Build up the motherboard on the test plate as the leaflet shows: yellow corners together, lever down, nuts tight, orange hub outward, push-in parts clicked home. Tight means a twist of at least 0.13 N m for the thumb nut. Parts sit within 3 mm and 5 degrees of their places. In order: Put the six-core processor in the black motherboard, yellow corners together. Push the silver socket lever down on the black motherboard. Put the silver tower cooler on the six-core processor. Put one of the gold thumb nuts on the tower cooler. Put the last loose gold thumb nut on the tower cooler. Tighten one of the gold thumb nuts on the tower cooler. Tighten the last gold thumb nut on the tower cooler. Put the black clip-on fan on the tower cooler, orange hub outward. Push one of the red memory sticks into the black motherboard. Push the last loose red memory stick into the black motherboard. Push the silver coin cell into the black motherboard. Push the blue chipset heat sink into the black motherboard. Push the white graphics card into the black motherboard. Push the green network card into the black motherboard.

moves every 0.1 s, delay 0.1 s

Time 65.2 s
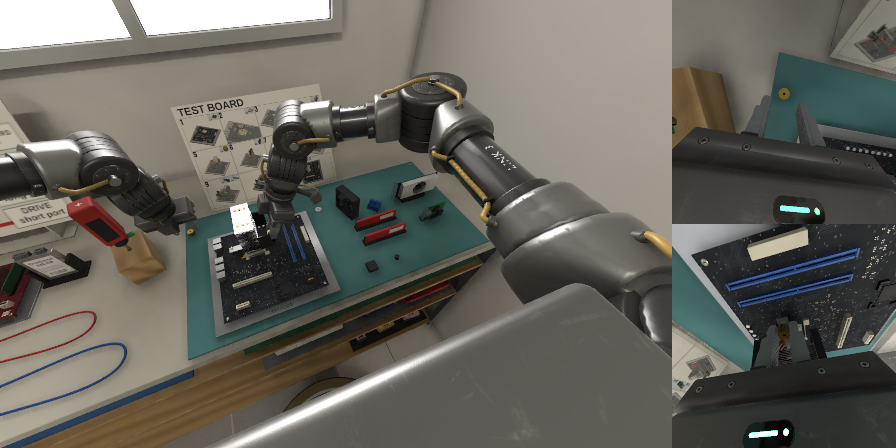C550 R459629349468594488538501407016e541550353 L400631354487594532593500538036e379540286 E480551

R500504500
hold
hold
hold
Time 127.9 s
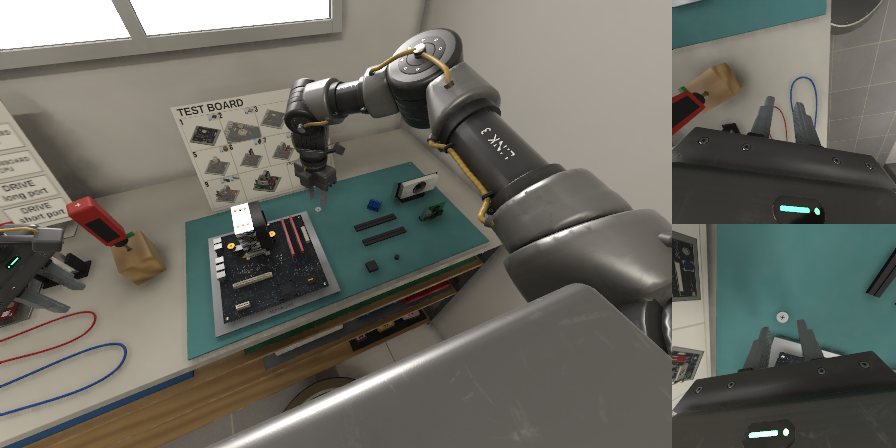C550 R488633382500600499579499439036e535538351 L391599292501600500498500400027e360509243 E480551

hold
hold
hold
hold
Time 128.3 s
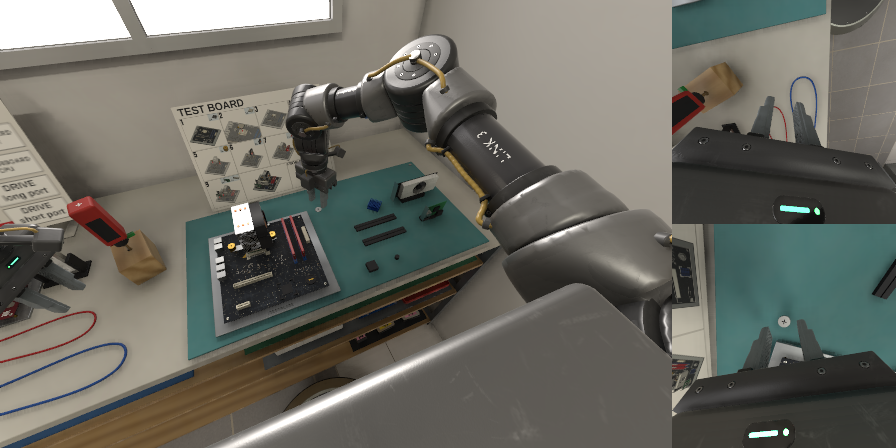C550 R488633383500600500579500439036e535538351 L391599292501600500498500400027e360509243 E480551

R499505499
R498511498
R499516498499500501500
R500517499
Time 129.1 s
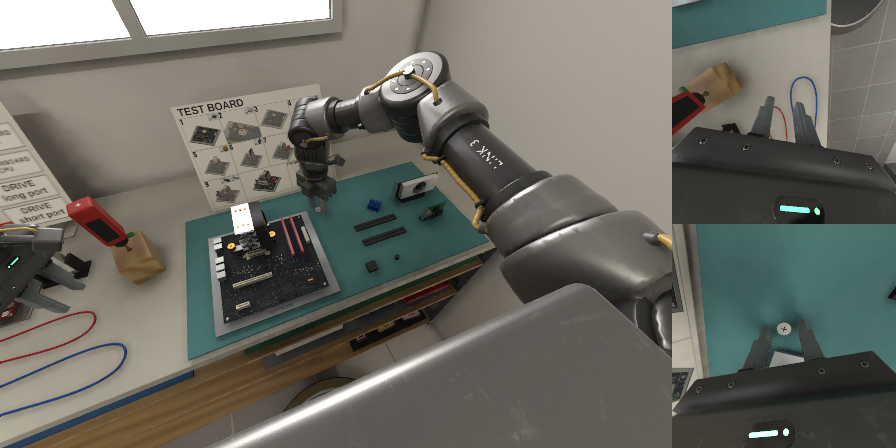C550 R488641382499600499579500439036e535544351 L391599292501600500498500400027e360509243 E480551

hold
R500500500500500500476
hold
hold
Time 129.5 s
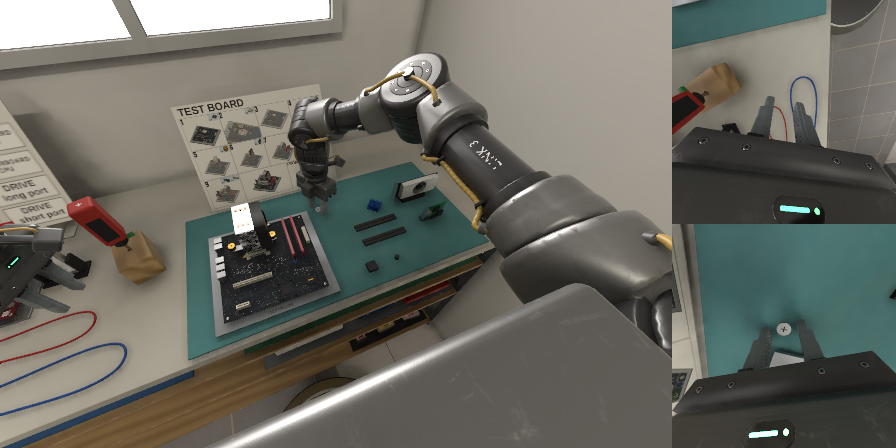C550 R488641382499600499579500439022e535544351 L391599292501600500498500400027e360509243 E480551

hold
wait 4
R500492500
R500485497500499500500
R500483485501493500500
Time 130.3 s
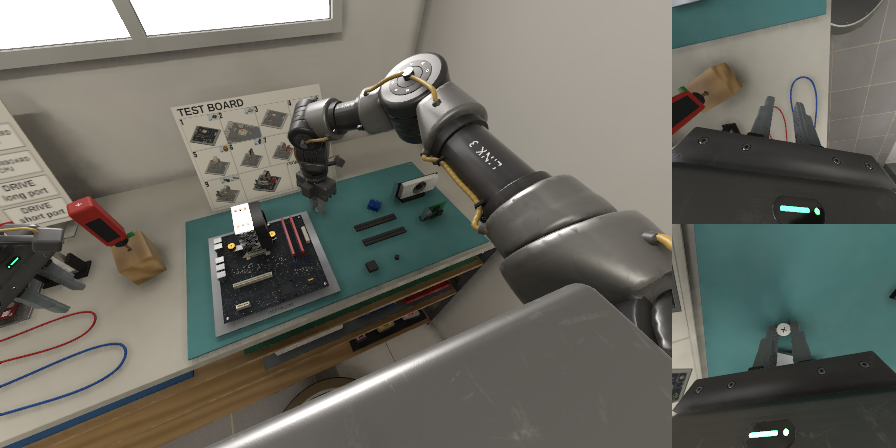C550 R488639382499600500579500439018e535542351 L392599292501600500498500400027e360509243 E480551

R500486470500485499500
R499486454500478499500
R499483445499474500500e511474498
R500482440499472500500
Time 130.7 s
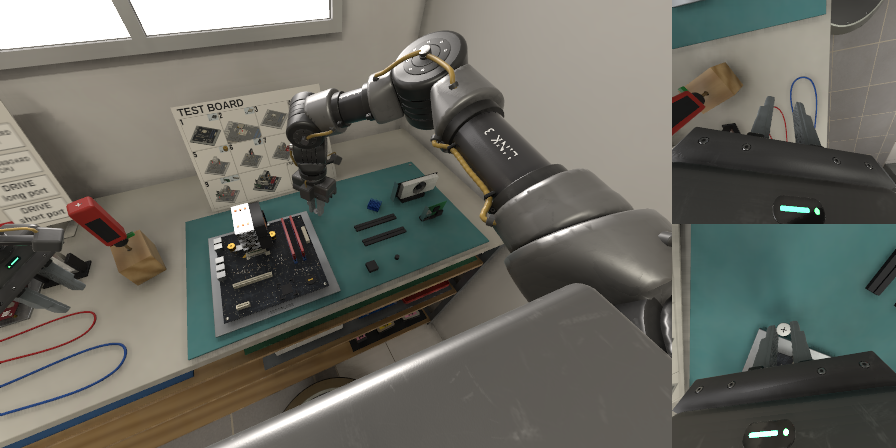C550 R487633369500600500591500458018e540534351 L391599292501600500498500400027e360509243 E480551

R500482439499472500500
R499482439500471500500
R499483440500471499500
R498484439499469499500e486479490
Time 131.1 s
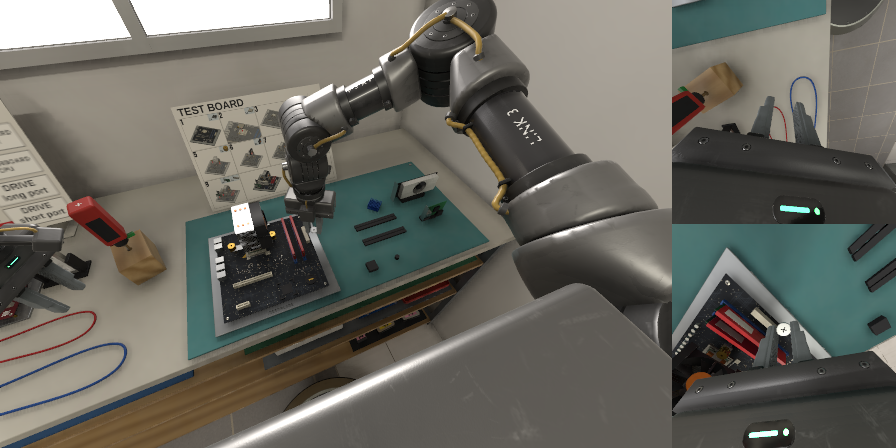C550 R487626345500600501600500495018e540525349 L391599292501600500498500400027e360509243 E480551

R498490440499469499500e481483490
R499505449499475500500
R500521461499483500500
R500529478499491500500
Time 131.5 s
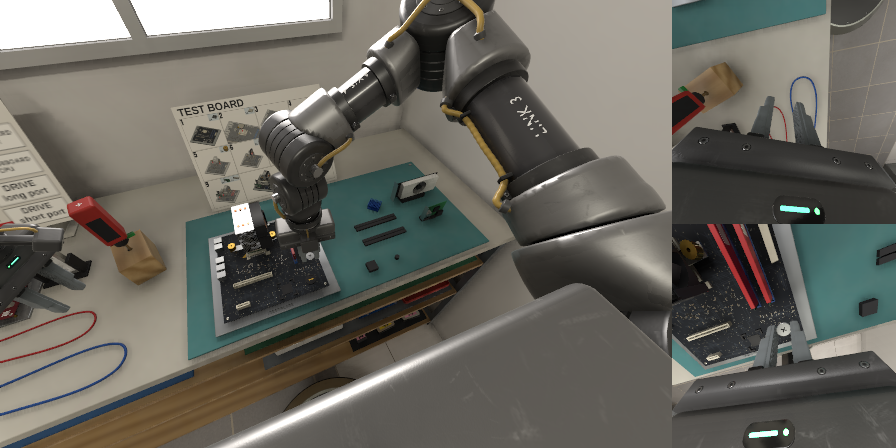C550 R487625324500600501595500532018e532524347 L392599293501600500498500400027e360509244 E480551

R500527491
R500517498
hold
hold
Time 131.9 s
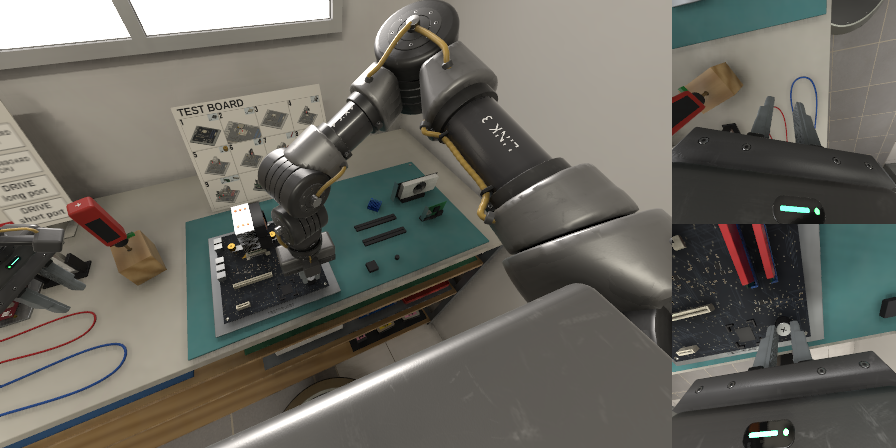C550 R487634320500600500593500537018e529530347 L392599292501600500498500400027e360509243 E480551

hold
hold
hold
R500501500
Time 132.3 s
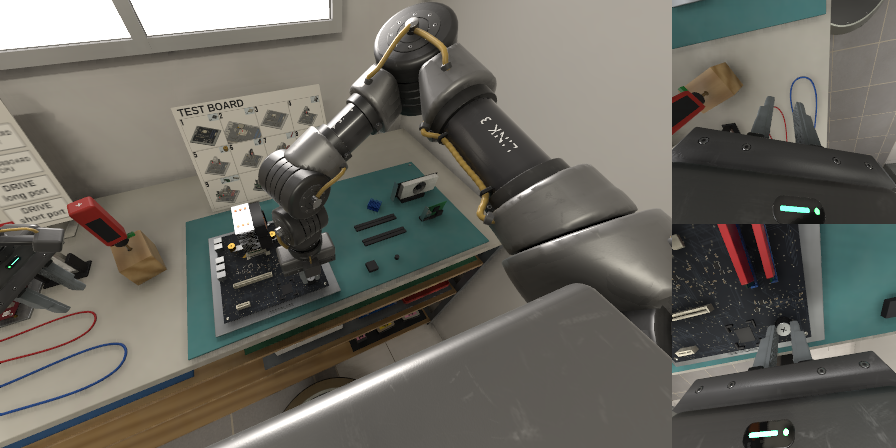C550 R487634320500600500593500537018e529530347 L392599292501600500498500400027e360509243 E480551

R500502500
R500503500
R500503500
R500504500
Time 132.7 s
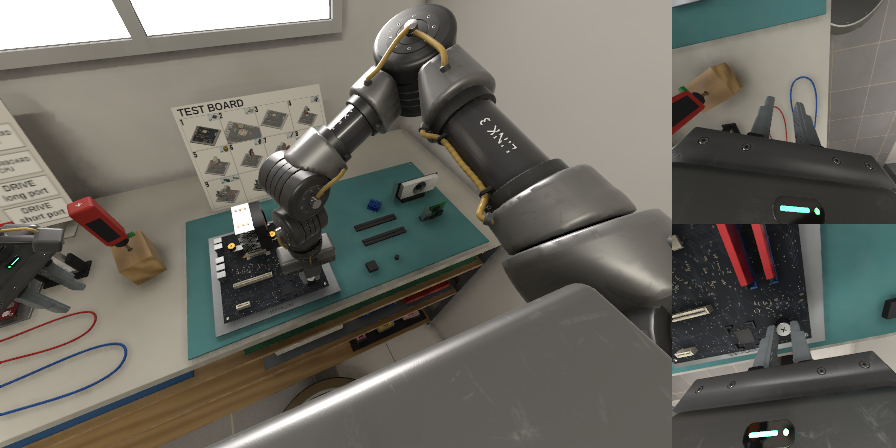C550 R487634320500600500593500537018e529530347 L392599292501600500498500400027e360509243 E480551

R500504500
R500503500
hold
hold
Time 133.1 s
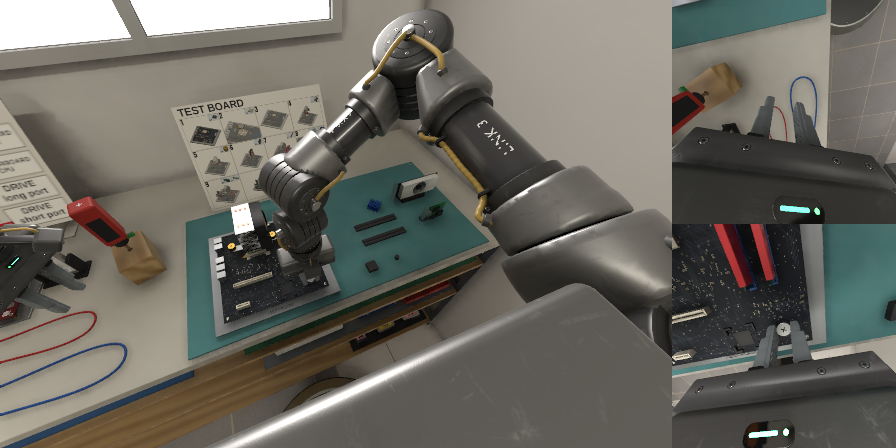C550 R487635320500600500593500537018e529531348 L391599292501600500498500400027e360509244 E480551

R500501500500500500514
R500501500500500500507
hold
hold
hold
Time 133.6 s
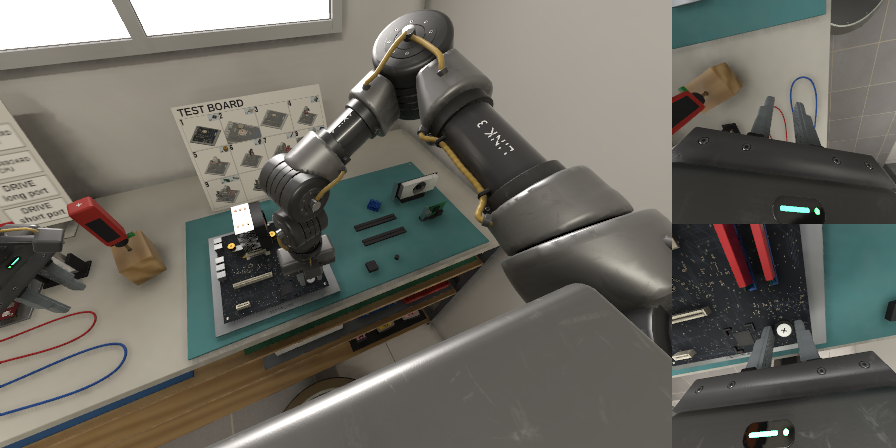C550 R487636320500600500593500537026e529532347 L391599292501600500498500400027e360509243 E480551

hold
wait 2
R500496499
R500492499500500500490
R500492499500500500474
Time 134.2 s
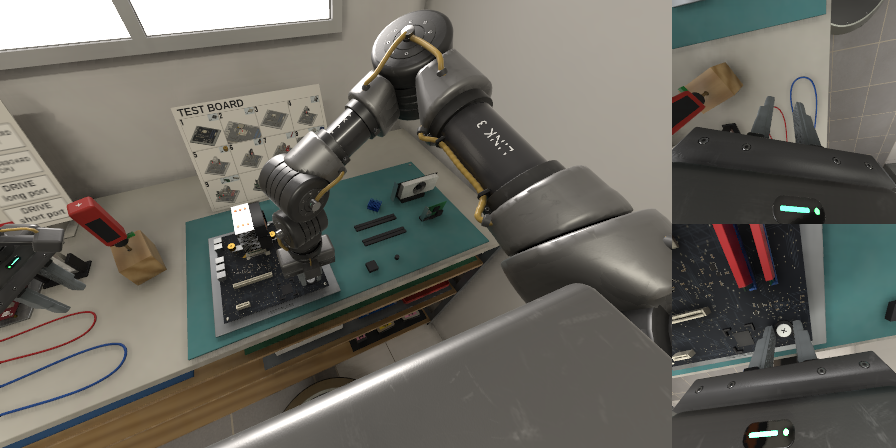C550 R487635320500600500593500537025e529530347 L392599292501600500498500400027e360509243 E480551

hold
hold
R500501501
R500503501
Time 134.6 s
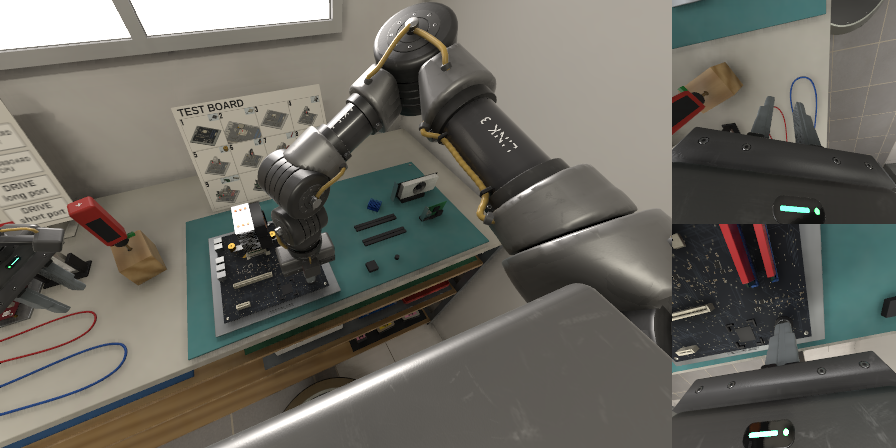C550 R487633320500600500593500537000e529530347 L392599292501600500498500400027e360509243 E480551

R500504500
R500505499
R500505499
R500504500
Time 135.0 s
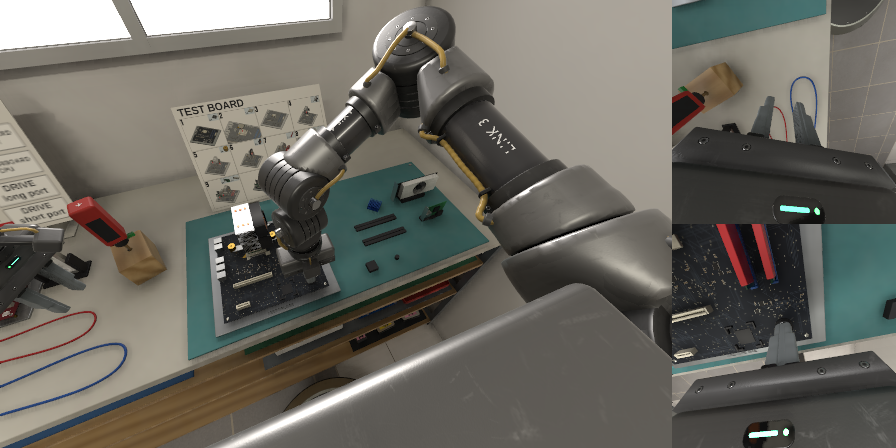C550 R487635320500600500593500537000e529531347 L392599292501600500498500400027e360509243 E480551

hold
hold
hold
R500494500
R502487503500501500500
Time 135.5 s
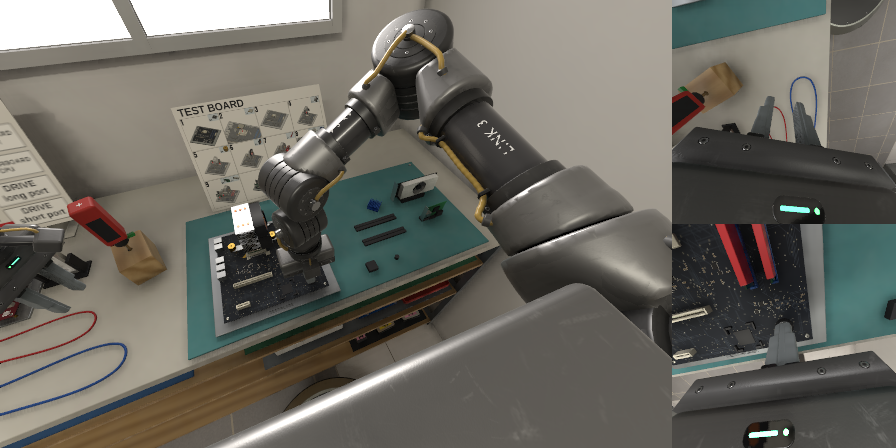C550 R487635320500600500593500537000e529531347 L391599292501600500498500400027e360509244 E480551

R509487514500505500500e516486502
R519494527500511500540
R529499540500516500540
R535500549500518500540
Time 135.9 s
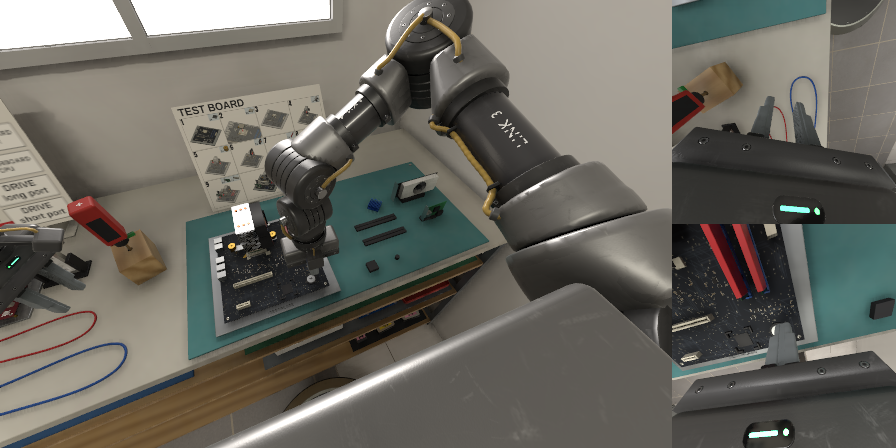C550 R491631327500600500596500528000e539527350 L392599293501600500498500400027e360509244 E480551

R539500554500520500540
R538499553500520500537e550500506
R538499553500520500500e546501503
R537499553501520500500e541502501
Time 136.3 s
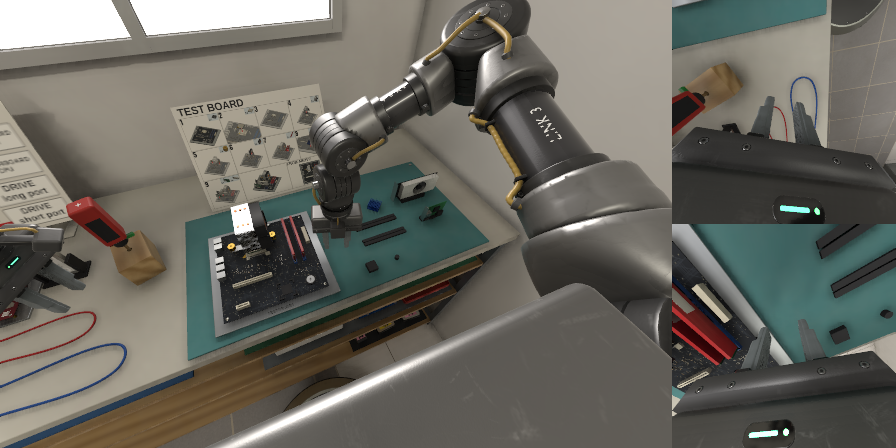C550 R506631347500600500600500501053e559528352 L391599292501600500498500400027e360509243 E480551

R538500553501520500500e536504500
R538500553500520500500
R537500553500520500500e529513500
R537500551500520500500
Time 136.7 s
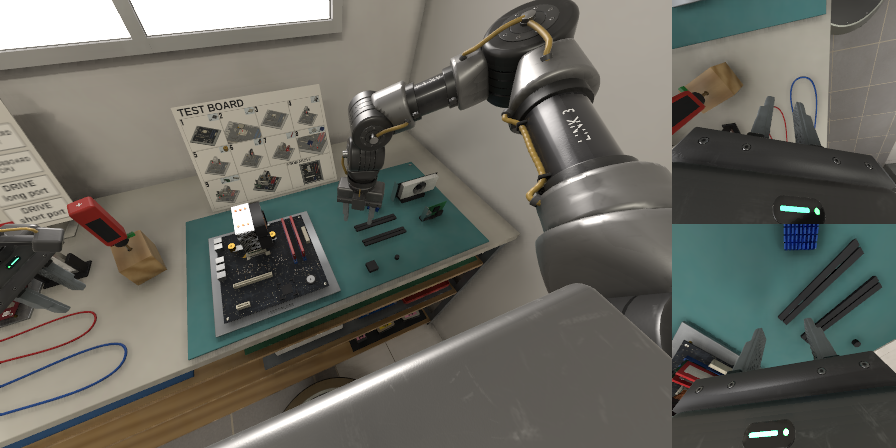C550 R521631369500600499597500474054e573531353 L391599292501600500498500400027e360509243 E480551

R532500544501517500500
R524500533501512500500
R512500518501507500500
R504499507
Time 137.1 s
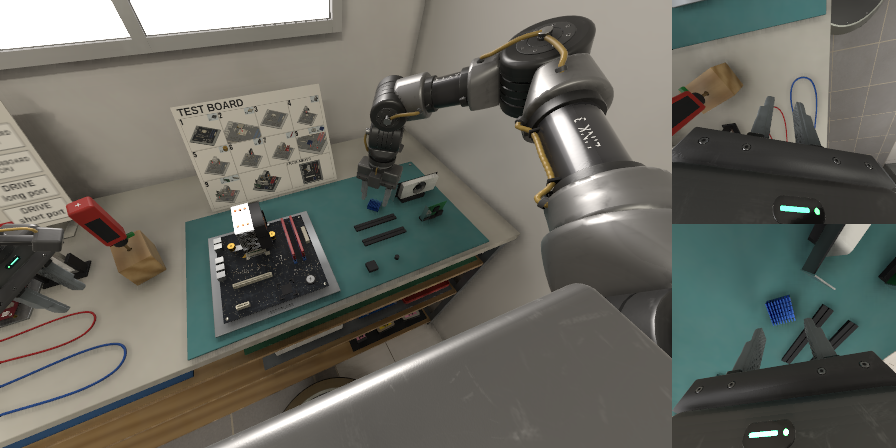C550 R532631385499600500589500454054e577534352 L391599292501600500498500400027e360509243 E480551

hold
hold
hold
R498507500500495499500
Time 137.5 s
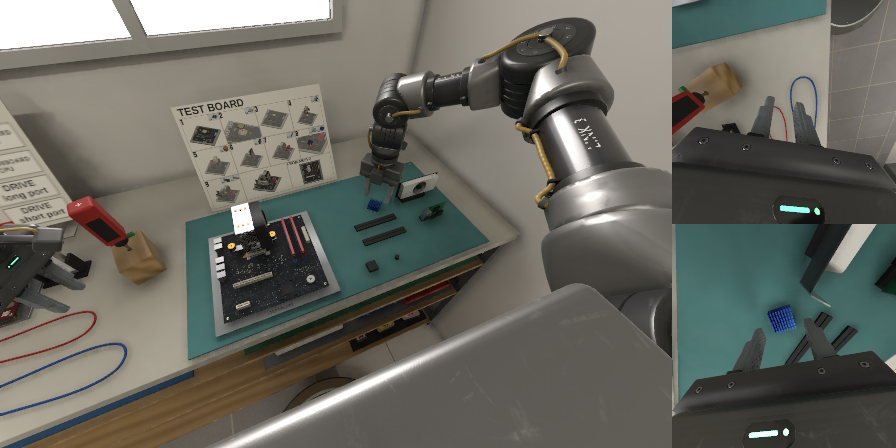C550 R533631386499600500588501453054e578534352 L392599292501600500498500400027e360509243 E480551

R497514501500492499500
R497519501500493499500e494519504
R499519501
R500515500
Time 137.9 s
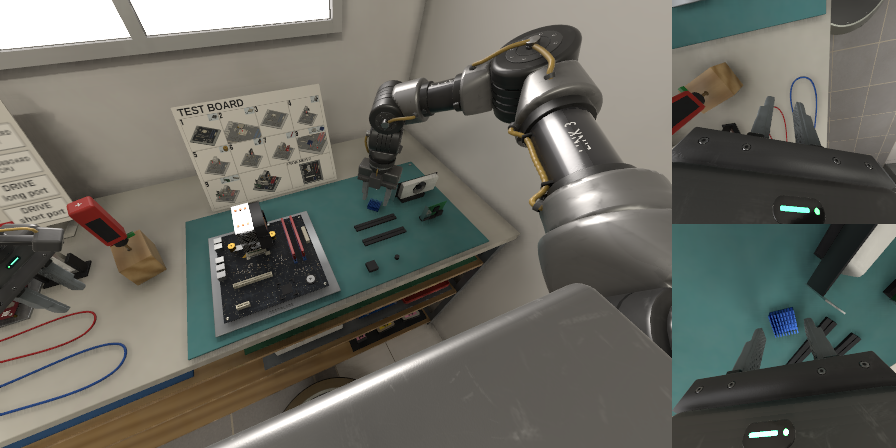C550 R532636386501600500592499460054e576540354 L392599292501600500498500400027e360509243 E480551

R501509500
hold
hold
hold
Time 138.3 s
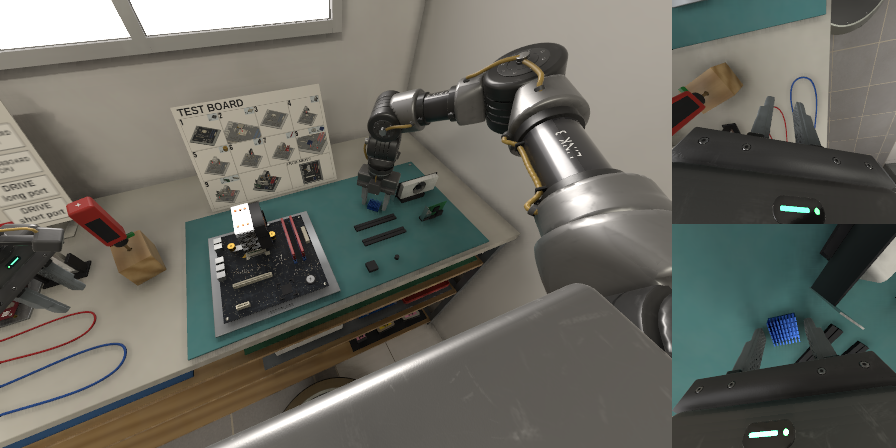C550 R532640386501600500592500461054e575541354 L391599292501600500498500400027e360509243 E480551

R500500500500500500474
hold
hold
hold
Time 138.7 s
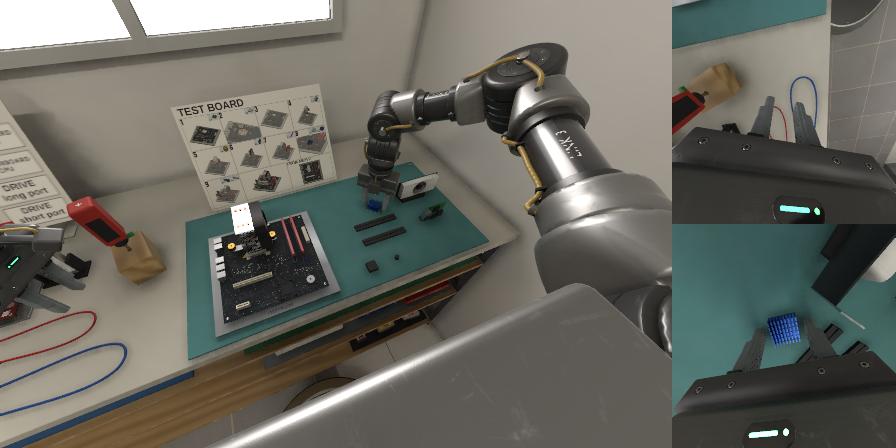C550 R532640386501600500592499461045e575541354 L391599292501600500498500400027e360509243 E480551

hold
hold
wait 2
R500490500
R499480499
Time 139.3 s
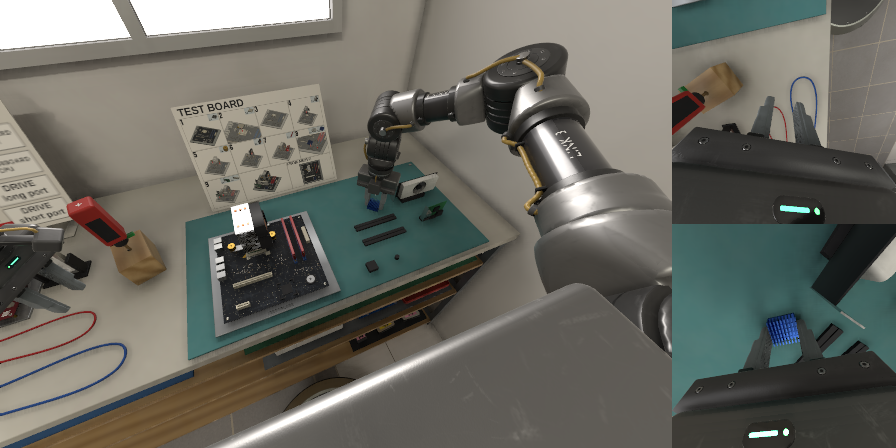C550 R532639386501600500592499461035e575541354 L391599292501600500498500400027e360509243 E480551

R494473493500498500500
R487474483499495500500
R475480469500490500500
R465488457500487500500
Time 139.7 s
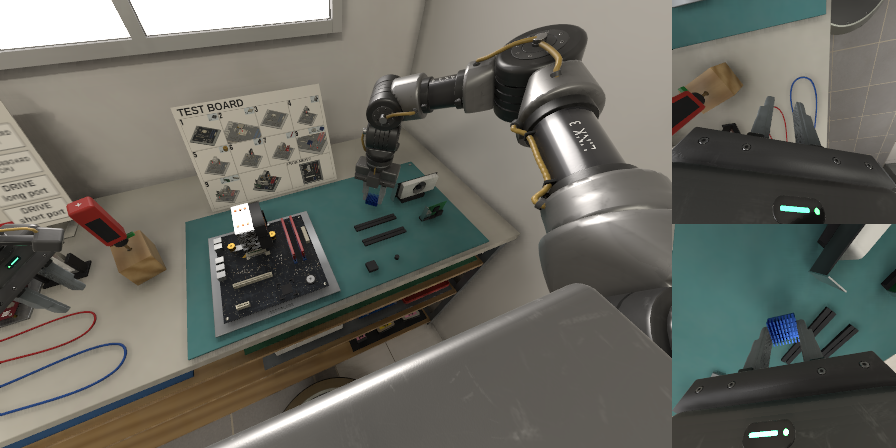C550 R527629380500600500594500467035e575534353 L391599292501600500498500400027e360509243 E480551

R460494451500485500500e478491501
R459494450499484500500e472491501
R459494450499484500500e467491500
R459494450499484500500
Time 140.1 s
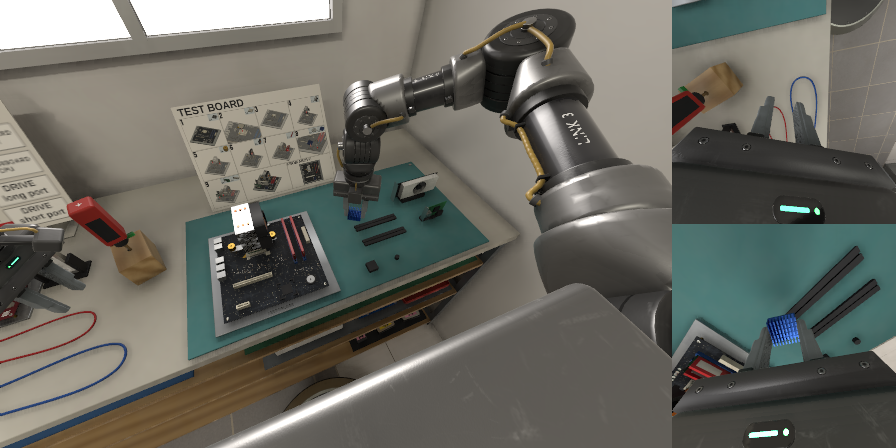C550 R509626358500600501600500490035e565531353 L392598292501600500498500400027e360509243 E480551

R459494450499484501500
R459494450499485501500
R459494450499485500500
R459494449500484500500
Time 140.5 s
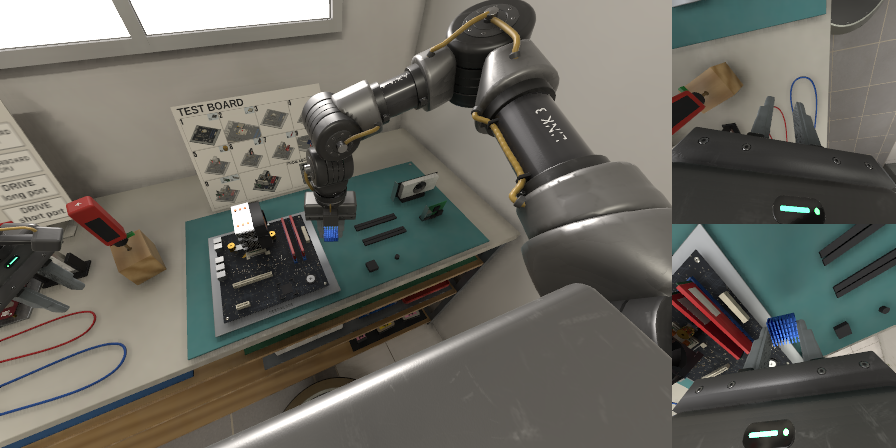C550 R494624340500600500600500509035e548529352 L391598292501600500498500400027e360509243 E480551

R459494450500484500500e449493488
R459496450500485500500e446495484
R462503454499486500500e449500483
R467513459499487500500
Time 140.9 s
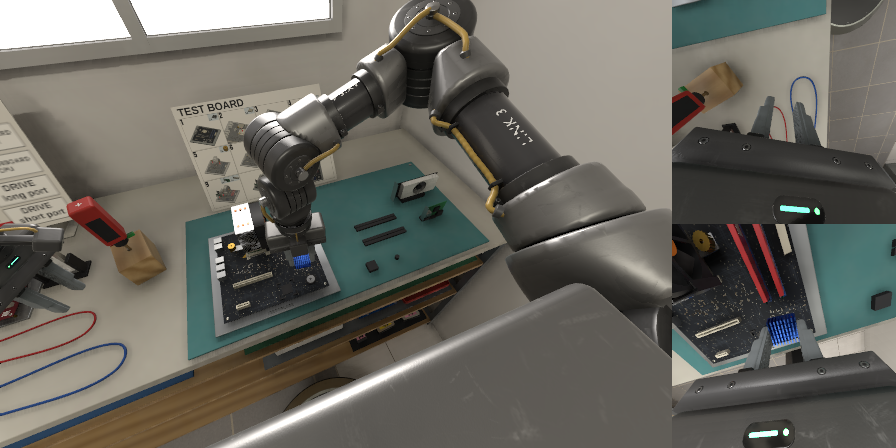C550 R479623321500600500596500529035e528527346 L392599292501600500498500400027e360509244 E480551

R479520473499491501500
R490523488500496501500
R498516498
hold
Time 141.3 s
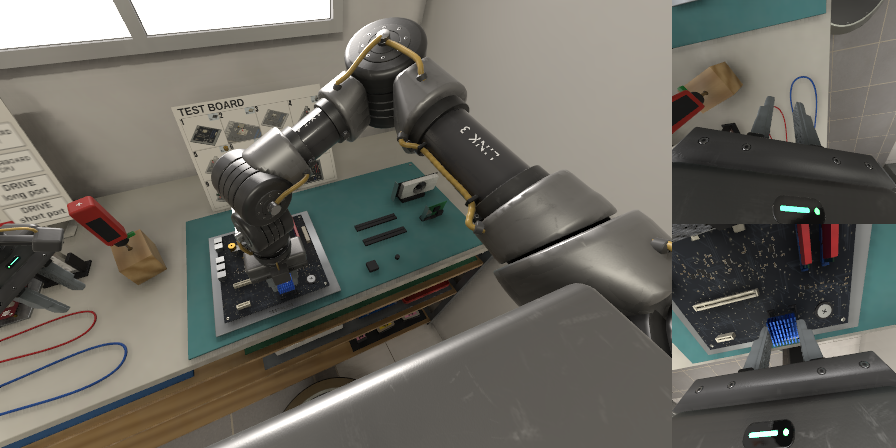C550 R473631313500600500593500537035e519533343 L392599292501600500498500400027e360509243 E480551

R501500500
hold
R500500500
hold
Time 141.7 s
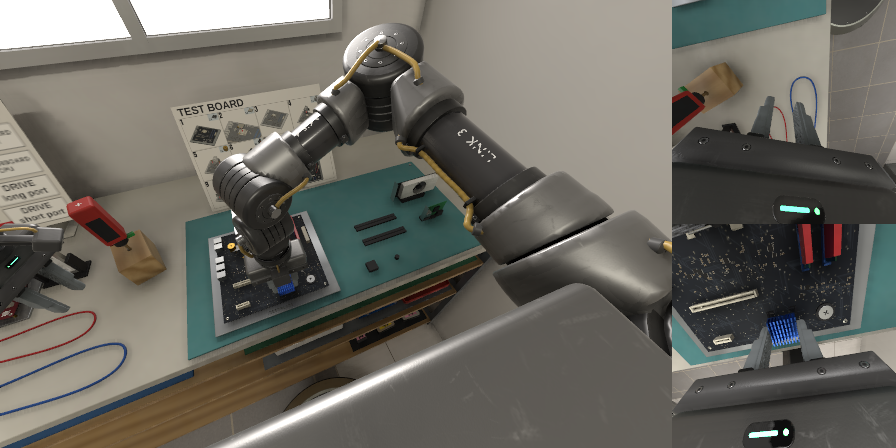C550 R473631314500600500593500537035e519534343 L392599292501600500498500400027e360509243 E480551

hold
hold
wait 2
R501502500
R501503500
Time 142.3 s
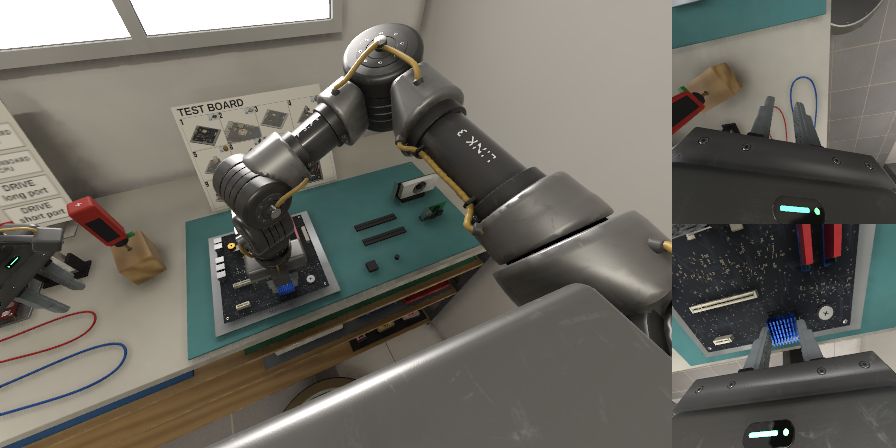C550 R473631314500600500593500537035e519534343 L392599292501600500498500400027e360509243 E480551

R501503500
R500503500
R500503500
R500503500
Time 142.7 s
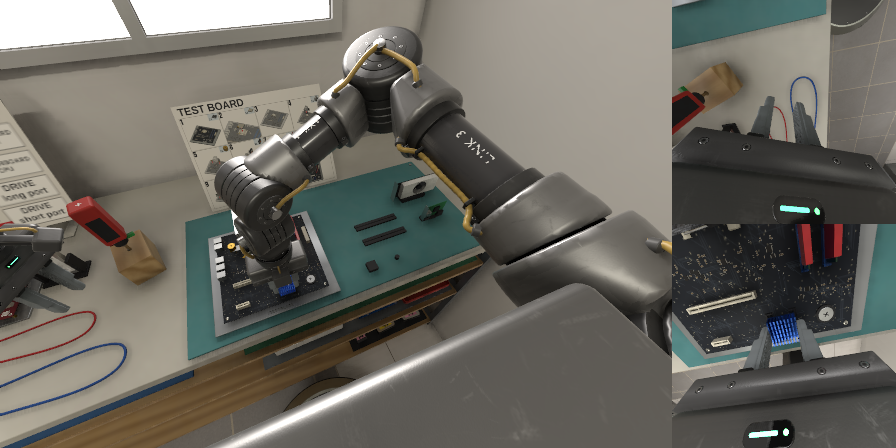C550 R473632314500600500593500537035e518535343 L392599292501600500498500400027e360509243 E480551

R500503500
R500504500
R501505500
R501505500
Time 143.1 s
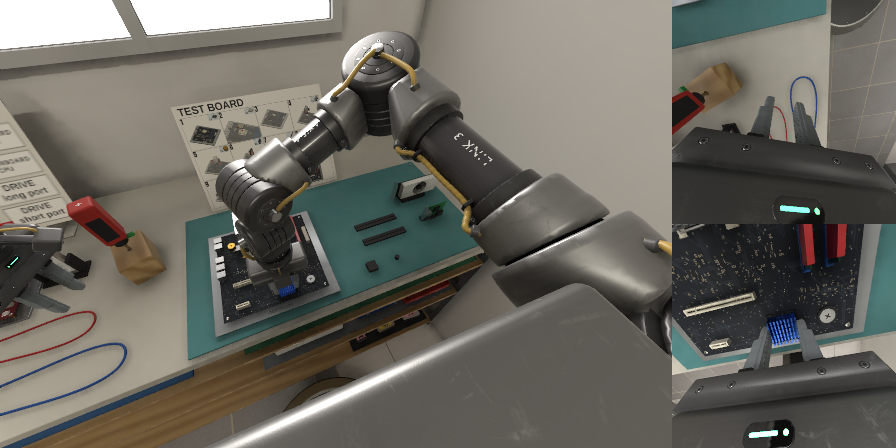C550 R473634314500600500593500537035e518536344 L392599292501600500498500400027e360509243 E480551

hold
R500503500
R500503500500500500500
hold
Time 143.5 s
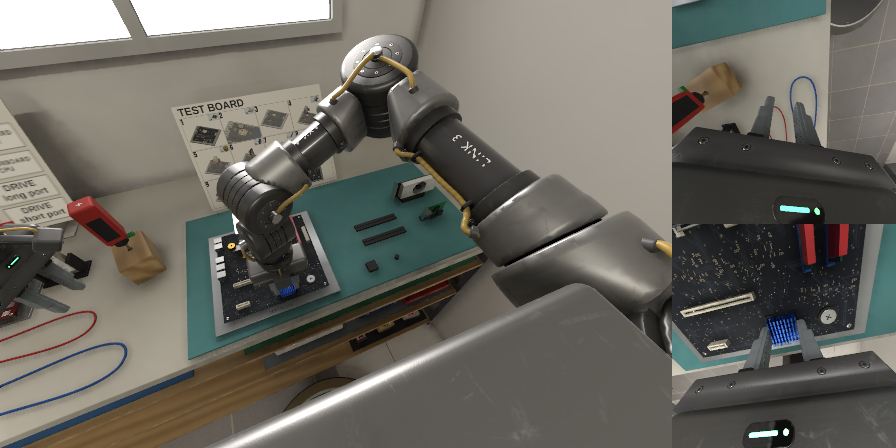C550 R473634314500600500593500537035e518537344 L391599292501600500498500400027e360509244 E480551

hold
R501502500
R501500500
R501499500
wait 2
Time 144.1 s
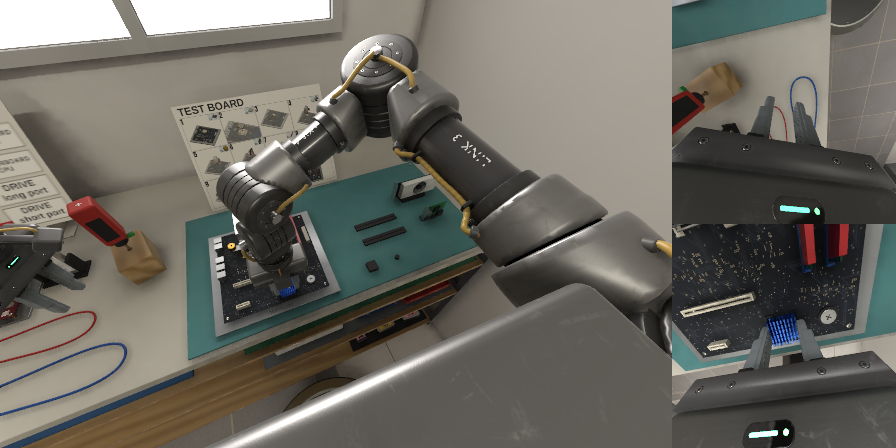C550 R473634314500600500593500537035e518536344 L392599292501600500498500400027e360509243 E480551

R501499500500500500515
R501499500500500500511
hold
hold
hold
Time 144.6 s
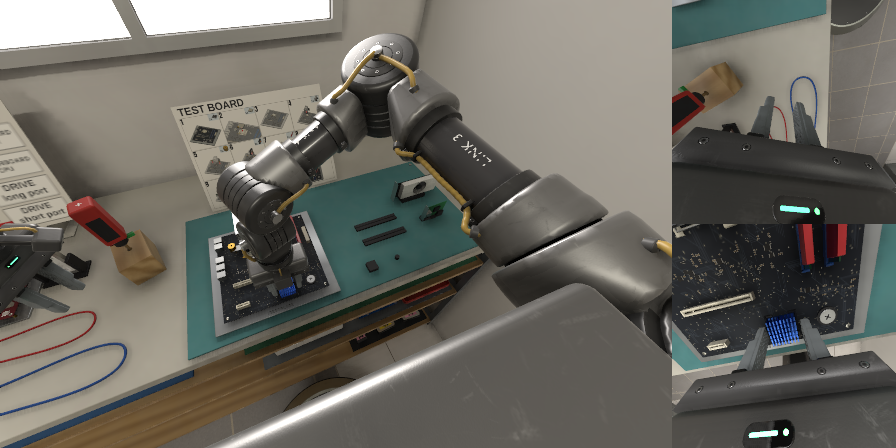C550 R473634314500600500593500537046e518536344 L391598292501600500498500400027e360509243 E480551

hold
R500491500
R501482501500501500500
R508475507500504500500
R518475515500508500500
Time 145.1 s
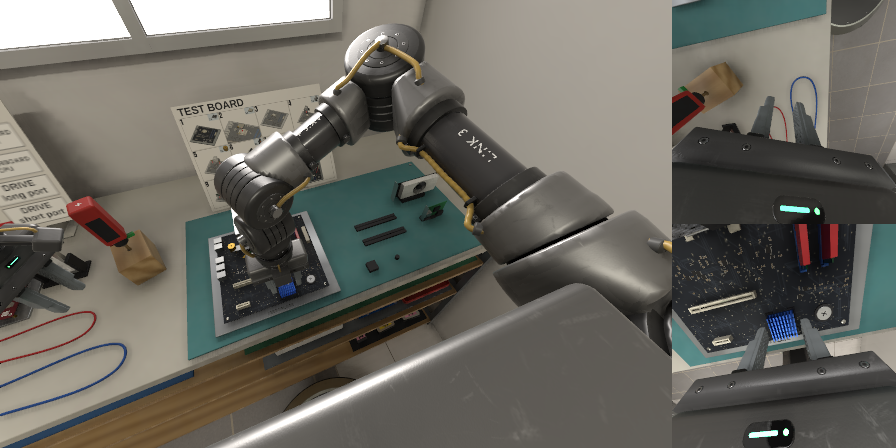C550 R474628315500600500594500535046e521532344 L392599292501600500498500400027e360509243 E480551

R532481529500515500500
R544489541500522499494e554489517
R551495546500525499500e562495517
R552495547500525500500e565496513
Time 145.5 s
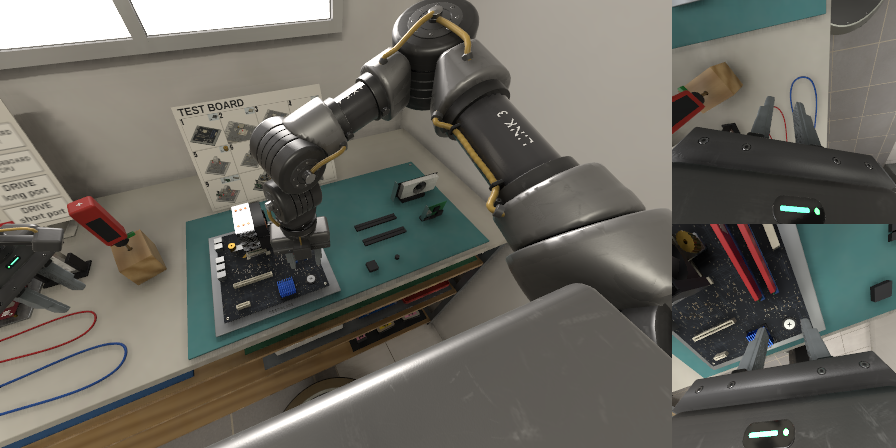C550 R490623329500600500600500510044e540528350 L392599292501600500498500400027e360509243 E480551

R552495546500525500500e566498509
R551494546500525500500e563498504
R551495546500525499500e558499500
R551495547500525499500e555500497
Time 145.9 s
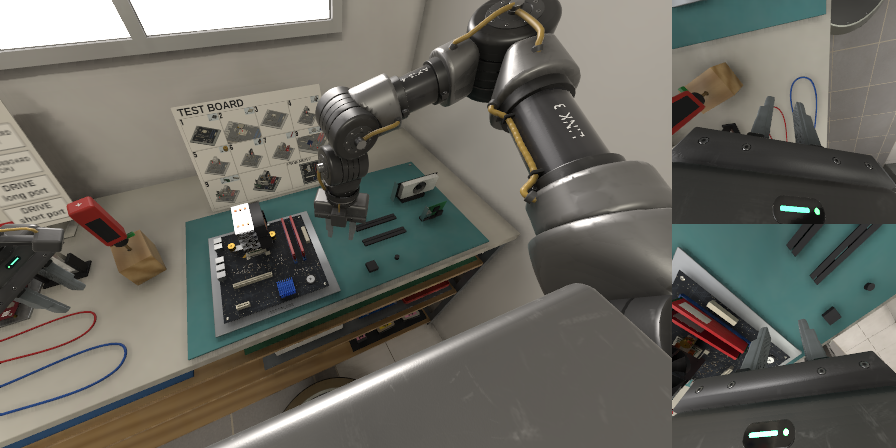C550 R510621347500600500597500475040e566527352 L391599292501600500498500400027e360509243 E480551

R552495546500525500500e551501494
R552495546501525500500
R552495547501525500500
R551494547501525499500
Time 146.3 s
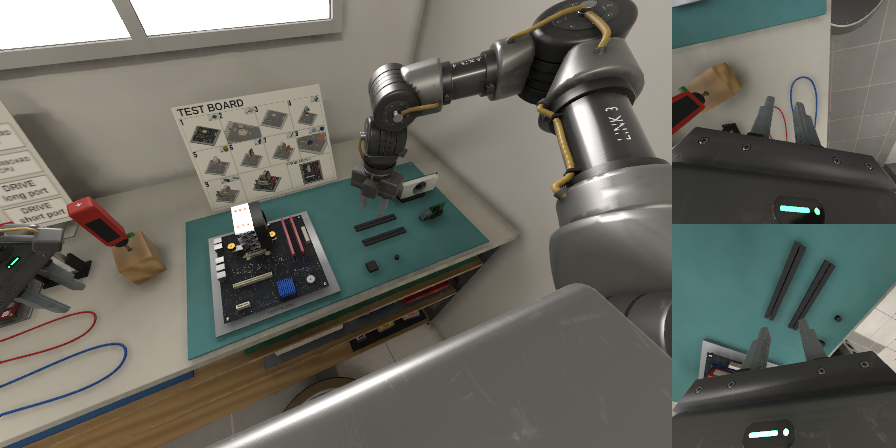C550 R530619366500600500583500444040e585528350 L391599292501600500498500400027e360509243 E480551

R551494546500525499500
R550495546500525500500
R551495546500525500500e516501494
R550495545501525499500
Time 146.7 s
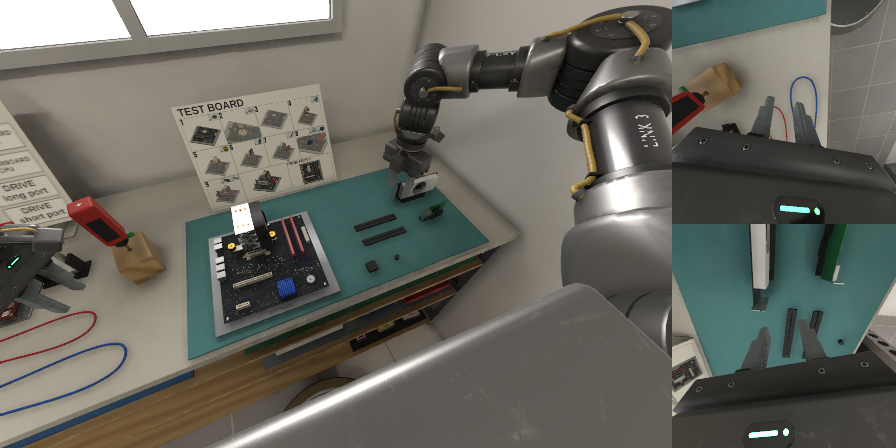C550 R551617384500600499558499419040e595529347 L391599292501600500498500400027e360509243 E480551

R542495538501521499500
R531496529501516500500
R517498517
R506499507501503499500
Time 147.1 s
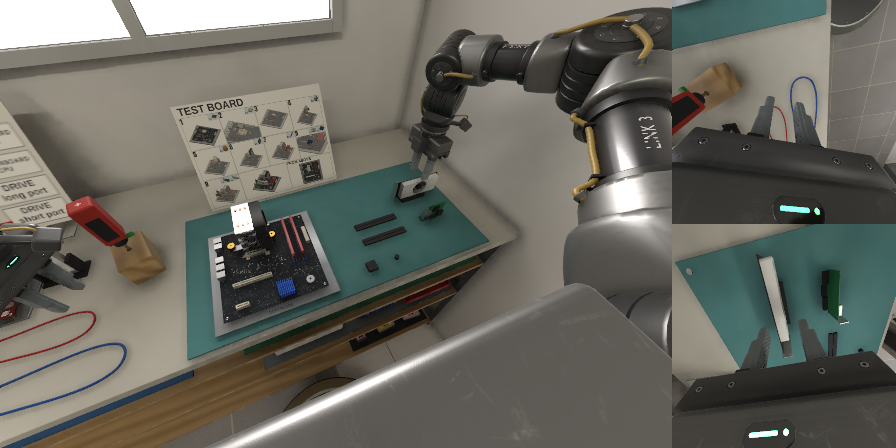C550 R564615396499600500538500408040e596530346 L391598292501600500498500400027e360509243 E480551

hold
hold
hold
hold
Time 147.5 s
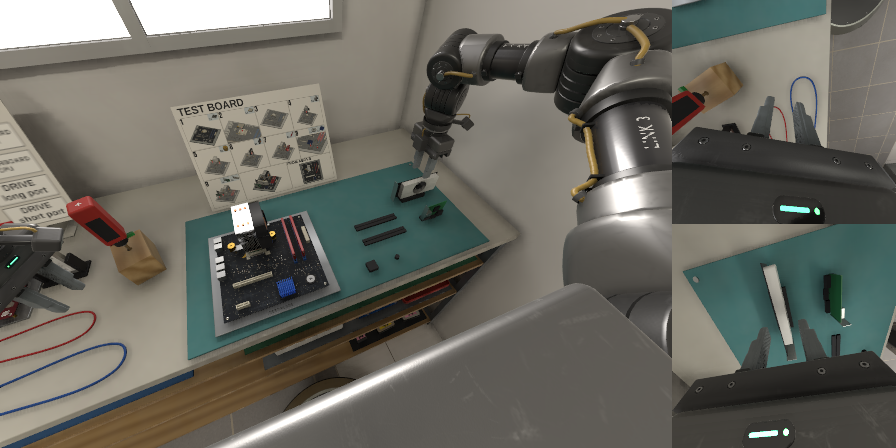C550 R564615397501600500538500407040e595530347 L391598292501600500498500400027e360509243 E480551

hold
R500505501
R501511502500500501500
R501515503
R501516503
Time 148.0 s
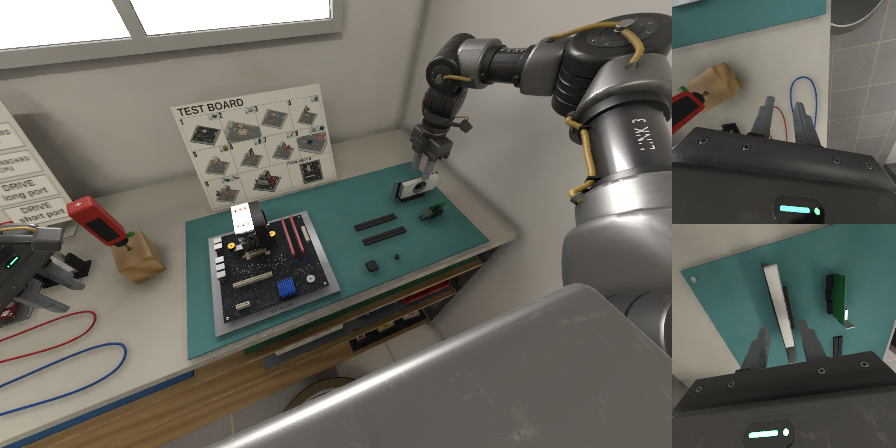C550 R565619398500600500538500407040e595532347 L392598292501600500498500400027e360509243 E480551

R500521502
R500525500
R500521500
R501511500
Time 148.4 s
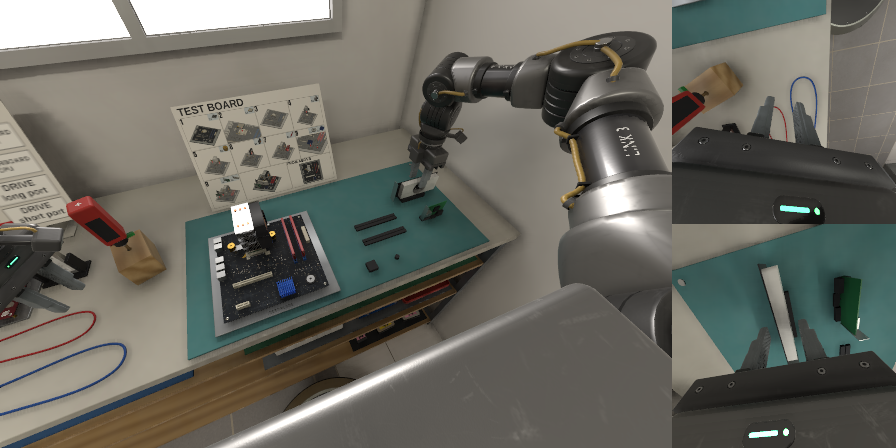C550 R565627398500600500538500407040e595537348 L392598292501600500498500400027e360509243 E480551

R500504500
hold
hold
R500500500500500500470
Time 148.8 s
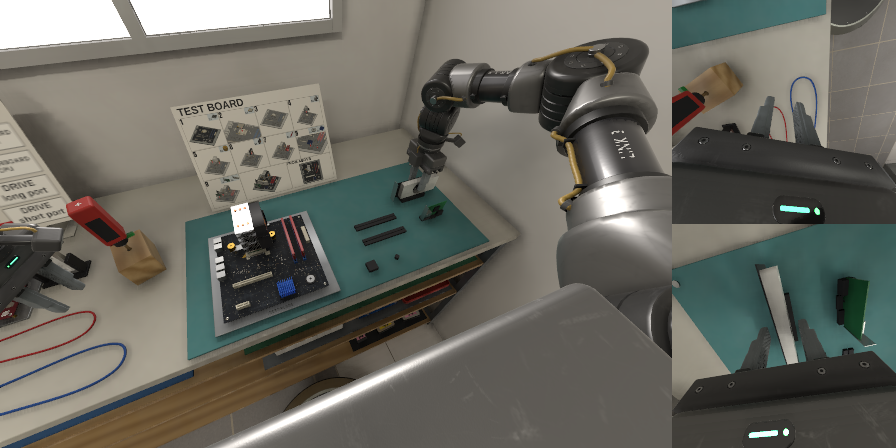C550 R565628398500600500538500407040e594538349 L391598292501600500498500400027e360509243 E480551

hold
hold
hold
hold
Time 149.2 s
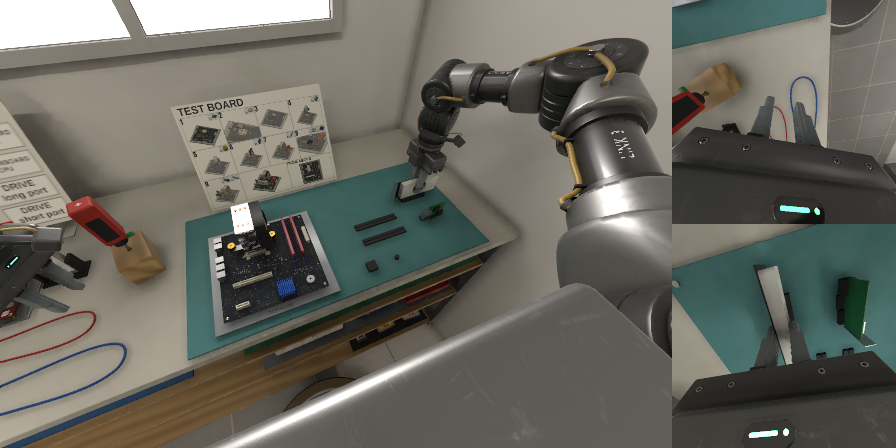C550 R565628398500600500538500407016e594538349 L391598292501600500498500400027e360509243 E480551

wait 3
R500485500
R499471499
R492464493e500477496
R481470485e499479496
